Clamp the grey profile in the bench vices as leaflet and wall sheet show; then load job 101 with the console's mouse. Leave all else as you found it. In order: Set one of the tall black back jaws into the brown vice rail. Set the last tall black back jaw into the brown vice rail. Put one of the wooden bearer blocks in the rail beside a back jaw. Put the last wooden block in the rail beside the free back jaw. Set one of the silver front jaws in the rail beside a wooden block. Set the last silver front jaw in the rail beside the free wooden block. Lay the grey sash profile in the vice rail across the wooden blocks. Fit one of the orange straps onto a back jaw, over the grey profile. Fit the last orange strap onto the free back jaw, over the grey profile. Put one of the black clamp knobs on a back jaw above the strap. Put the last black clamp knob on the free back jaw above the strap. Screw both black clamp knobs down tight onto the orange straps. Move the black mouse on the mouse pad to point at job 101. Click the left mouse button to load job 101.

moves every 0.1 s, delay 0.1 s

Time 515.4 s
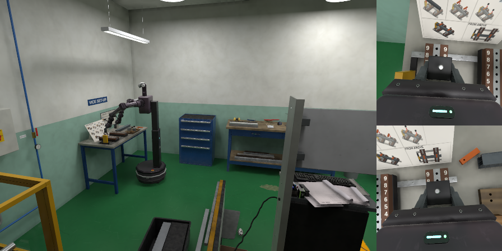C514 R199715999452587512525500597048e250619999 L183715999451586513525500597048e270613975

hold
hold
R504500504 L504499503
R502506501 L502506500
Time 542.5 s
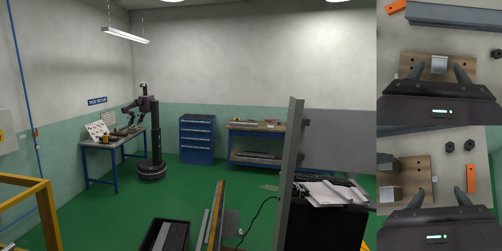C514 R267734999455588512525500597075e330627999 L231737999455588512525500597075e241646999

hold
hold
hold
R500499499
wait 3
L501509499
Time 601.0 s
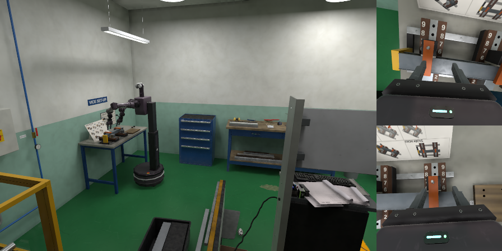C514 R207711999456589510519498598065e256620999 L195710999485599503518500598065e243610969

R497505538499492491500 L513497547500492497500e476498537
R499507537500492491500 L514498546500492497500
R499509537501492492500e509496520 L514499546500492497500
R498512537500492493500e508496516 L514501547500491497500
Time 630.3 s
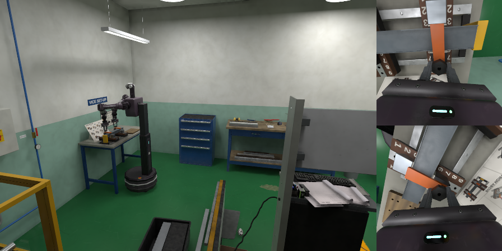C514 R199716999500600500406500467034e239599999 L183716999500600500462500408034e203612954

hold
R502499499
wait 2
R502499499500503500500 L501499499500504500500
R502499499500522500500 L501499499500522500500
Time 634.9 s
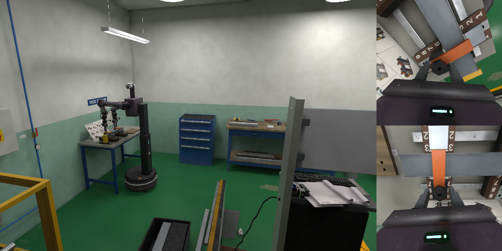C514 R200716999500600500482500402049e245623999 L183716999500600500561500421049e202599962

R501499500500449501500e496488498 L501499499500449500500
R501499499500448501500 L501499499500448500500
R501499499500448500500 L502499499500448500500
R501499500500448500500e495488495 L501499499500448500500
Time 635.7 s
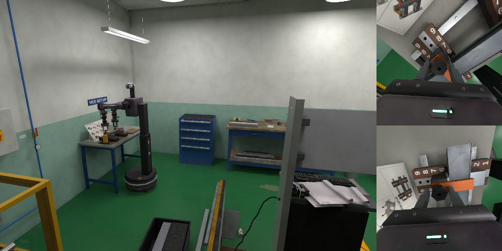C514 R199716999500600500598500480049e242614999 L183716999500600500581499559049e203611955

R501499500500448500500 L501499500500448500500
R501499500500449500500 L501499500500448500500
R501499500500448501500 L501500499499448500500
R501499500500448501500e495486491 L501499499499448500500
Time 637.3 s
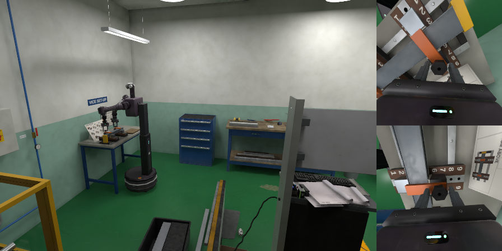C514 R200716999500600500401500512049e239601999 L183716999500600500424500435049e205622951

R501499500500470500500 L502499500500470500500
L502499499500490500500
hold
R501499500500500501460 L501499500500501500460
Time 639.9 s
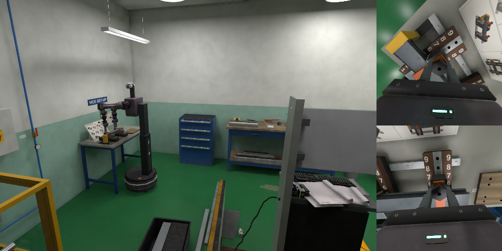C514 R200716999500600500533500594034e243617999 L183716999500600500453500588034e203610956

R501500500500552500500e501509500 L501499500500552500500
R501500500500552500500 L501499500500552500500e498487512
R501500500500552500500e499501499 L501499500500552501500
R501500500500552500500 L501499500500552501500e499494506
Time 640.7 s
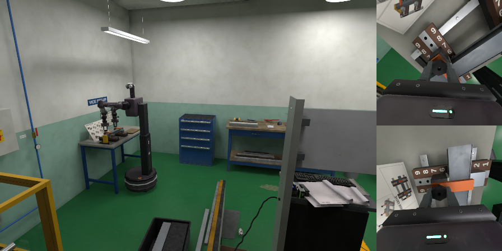C514 R199716999500600500593500463034e245621999 L183716999500600500590500544034e202603960

R502500501500552501500e499499499 L501499500500552501500
R502500501500552501500e500498500 L501499500500552500500e500500501
R502500501500552500500e499499499 L501499500500552501500e500505498
R502500500500552500500 L501499500500552501500
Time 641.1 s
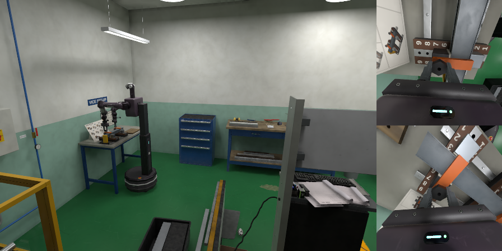C514 R199716999500600500538500407034e245621999 L183716999500600500594500465034e202603960

R502500500500548500515 L501499500500548500515e499496506
R502500500500529500500 L501499500500529500500
R502500500500510500500 L501499500501510501500
hold
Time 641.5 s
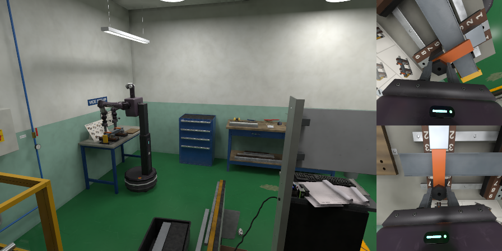C514 R200716999500600500482500402044e245624999 L183716999500600500561500420034e202602960

L501499500500500500500
hold
hold
hold
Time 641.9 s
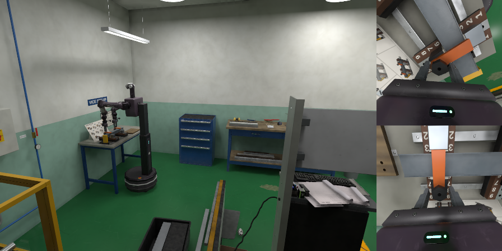C514 R200716999500600500482500402049e245624999 L183716999500600500560500420049e202602961

hold
hold
R501499500500478501500 L501499500500477500500
R501499500500455501500 L501499500500455500500
R501499500500448500500e495487497 L502500499500449500500
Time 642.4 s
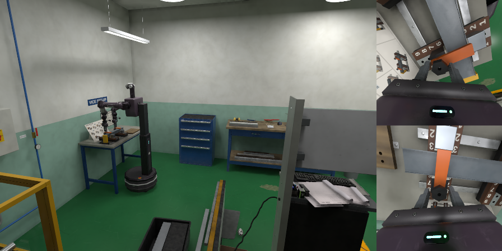C514 R200716999500600500516500401049e245623999 L183716999500600500584500446049e203604959

R501499499500449500500 L501500499500449500500
R501499499500448500500 L501500500500448500500
R501499500500448500500 L501499500500448500500
R501499501500448501500e495489495 L502499500500448500500e500510497
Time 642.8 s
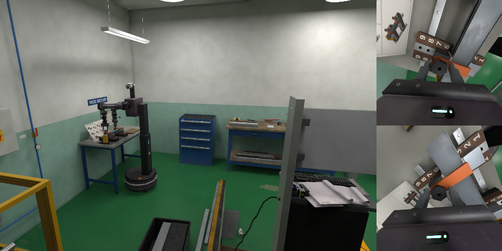C514 R199716999500600499576499435049e244619999 L183716999500600500599500512049e203609956

R501499500500448501500 L501499500500448500500
R502499500500448501500 L501500500500448500500
R502499500500448501500e495486495 L502500499500448500500
R501500499501448500500 L501499500500448500500
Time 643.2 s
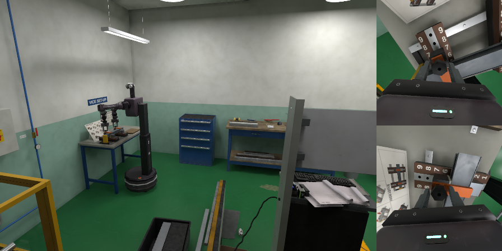C514 R200716999500600499599500510049e243614999 L183716999500600501559499580049e204614954

R501499499501449500500 L501499500499448500500
R501499500500449500500 L501500500499448500500e500507502
R501499501500448501500 L502500501500449500500
R502499500500448501500e496486492 L502499500500449500500
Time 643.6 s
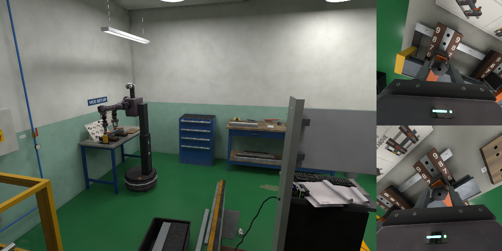C514 R199716999500600500562500578049e241607999 L183716999500600500483500599049e204618952

R502499500500448500500 L501499500500448500500
R501499500500448500500 L501499500500448500500
R501500500500448500500e498496496 L501499499500448500500e499499504
R501500500500448500500e499504500 L501499499500448500500
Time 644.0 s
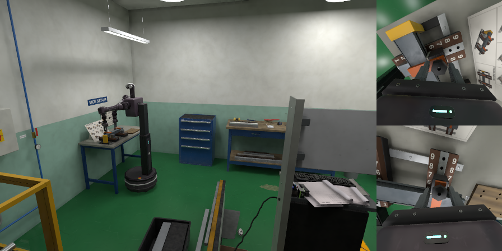C514 R200716999500600500486500599049e239601999 L183716999500600501417500556049e205623951

R501499501500449500500 L501499501500448500500e499502504
R501499501500449500500e499500498 L502500501500448500500e499500503
R501499499500448501500e499503499 L501499500500448500500
R501500500500448501500e499501499 L501499500500448500500e499501503
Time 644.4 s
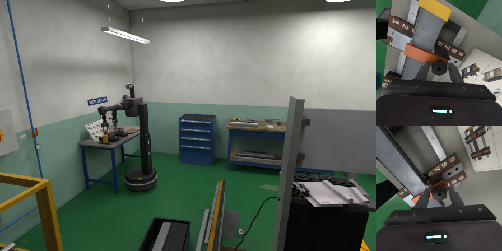C514 R199716999500600500419500559049e239601999 L183716999500600500402500479049e205622951

R501499500500448500500e499501499 L502500499500448500500e499500502
R501499500500448500500e499500498 L501499500500449500500e499500503
R501499500500452500500 L501499500500452500500e498497504
R502499500500470500500 L501499500500470500500
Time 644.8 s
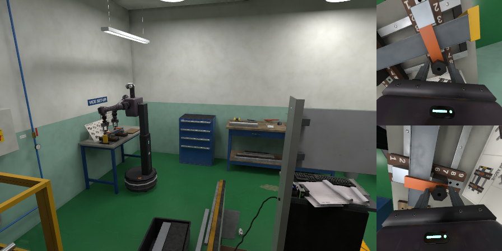C514 R199716999500600500401500483049e239601999 L183716999500600500446500416049e205622951

hold
hold
R501500500500500500460 L502499500500500500460
R501500500500500500460 L502499500500500500460
R501499500500500500460 L501499500500500500460
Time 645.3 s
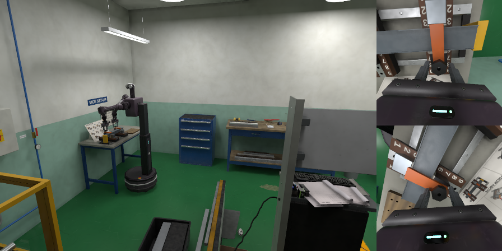C514 R199716999500600500406500466049e239599999 L183716999500600500462500408049e205621951

hold
R501499501500500500463 L501500500500500500465
hold
hold
hold
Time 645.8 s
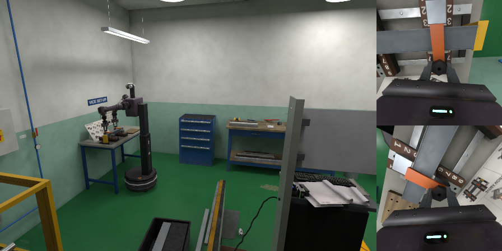C514 R200716999500600500406500466034e239599999 L183716999500600500462500408034e205622951

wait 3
R501499500500523500500 L501500500500523500500
R501499500500545500500 L501500500500545500500e497490505
R501499500500552500500 L501500500500551500500
R502499500500552500500 L501500500500552500500
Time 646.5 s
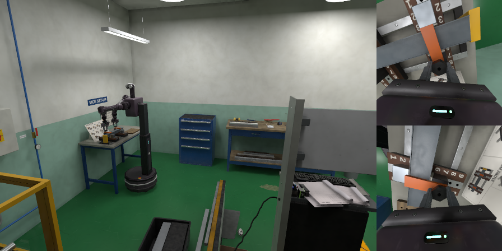C514 R199716999500600500400500500034e239602999 L183716999500600500433500426034e205619952

R502499500500552500500 L501500500500552500500
R502500500500552500500 L501500500500552500500e497490507
R502500500500552499500 L502500500500552500500
R502500500500552499500 L502500500500552500500
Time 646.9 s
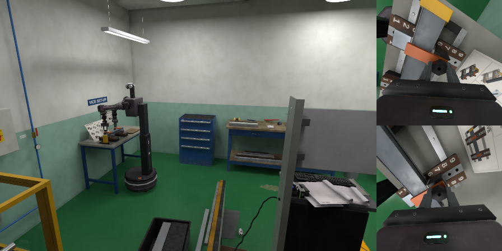C514 R199716999499600500431500572034e241609999 L183716999500600500400500497034e204615954

R502500500500552500500 L501500500500552500500e497489508
R502499500499552500500 L501500500500552500500
R502499500499552500500e502509502 L501500500500552500500
R502500499499552499500 L501500499500552500500
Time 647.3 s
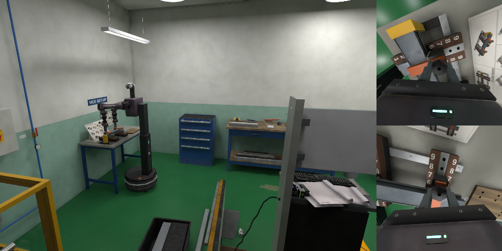C514 R199716999499600500504500600034e243615999 L183716999500600500428500570034e203610955

R502500499500551499500 L501500499500552500500
R502500499500552500500 L501500500500552501500e498487512
R502500499499552500500 L501500500500552501500
R502500499499552500500 L501500500500552501500e499496506
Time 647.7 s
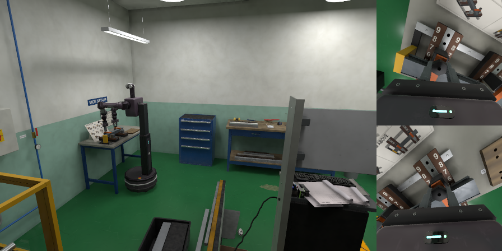C514 R199716999500600501575500566034e244619999 L183716999500600501501499600034e203605958

R501500499499552500500e500504499 L501500500500552501500e499501504
R501500499499552500500e499499499 L501500500500552501500e499502503
R501500499499552500500e500502499 L501500500500552501500e500501502
R501500499499552500500e499500499 L501500500500552501500e499502503
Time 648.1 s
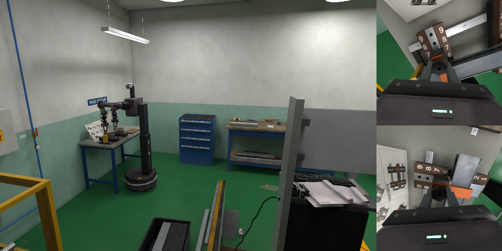C514 R200716999500600500600500492034e245622999 L183716999501600500573499569034e202603959

R501500499499552501500 L501500500500552501500e499502502
R501500499500552501500e499500499 L501500500500552501500e499502502
R501500499499552500500 L501500500500552501500e500501500
R501500500499552500500e499501500 L501500500500552501500e499500501
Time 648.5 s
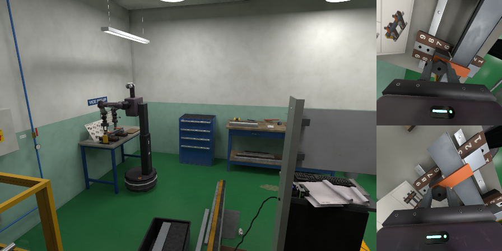C514 R200717999500600500563500423034e245622999 L183716999501600500600499495034e202603960

R501500500500551500500e498497498 L501500500500552501500
R501500500500548500515 L501500500501549501515
R501500500500530501500 L501500500501530501500
hold
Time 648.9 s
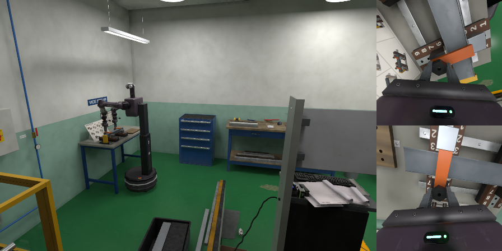C514 R200717999500600500491500400034e245623999 L183716999500600500567500426034e202600961

R501500500500501500500
R501499500 L501499499500500500500
hold
hold
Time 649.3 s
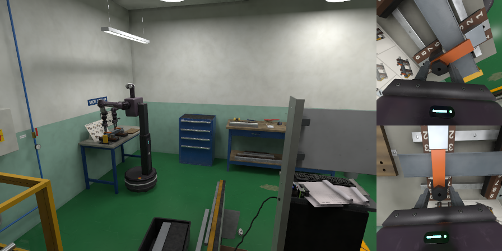C514 R200717999500600500482500402049e245623999 L183717999500600500560500420049e202600962

R501499500
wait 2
R501499500500478500500 L501499500500477500500
R501499500500455500500e496491497 L501499500500455500500
R501499499500448501500 L501500500500449500500
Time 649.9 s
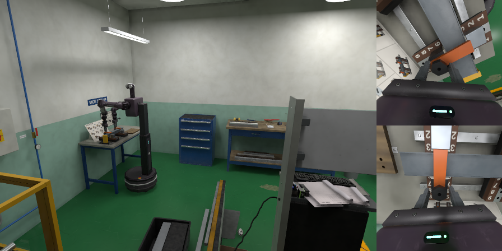C514 R200717999500600500496500400049e245623999 L183717999500600500571500430049e202601961

R501500499500448501500e495489496 L501500500500448500500
R501500500500448500500 L501499499500448500500
R501499500500448500500 L501499500500448500500
R502499500500448500500e495487495 L501500500500448500500
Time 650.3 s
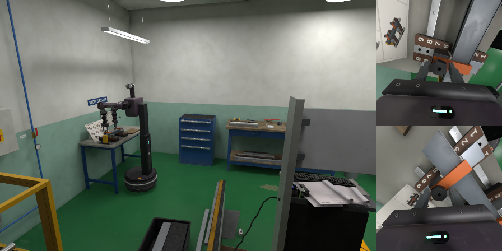C514 R199717999500600500569500428049e244618999 L183717999500600500600500502049e203607957

R501499500500449501500 L502500500500448500500
R501499500500449501500 L501499500500448500500
R502499500500448500500e493487494 L501499500500448500500e500510499
R501499500500448500500 L501499500499449500500
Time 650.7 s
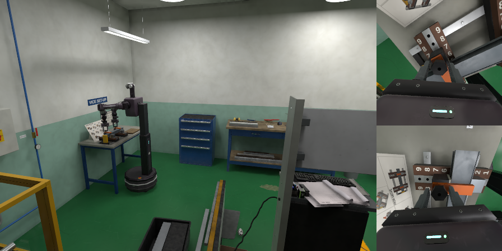C514 R199717999500600500600500499049e242612999 L183717999500600501567499574049e204613954

R501499500500448501500 L502499500500448500500
R501499500500448501500 L502500500500448500500
R502499500501448500500e494486490 L501500499500449500500
R501499500500448500500 L501499500500448500500
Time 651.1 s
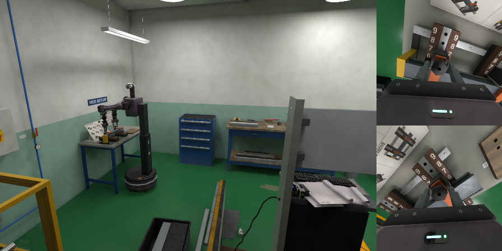C514 R199717999500600499569500572049e240606999 L183717999500600501493500600049e204618952

R501499499500449501500 L501499500500448500500
R501500500500449501500e498496495 L501500500500448500500e501509501
R501500500500448500500e499504499 L501499500500449500500
R501499501500448500500e499502499 L502499500500449500500e499502503
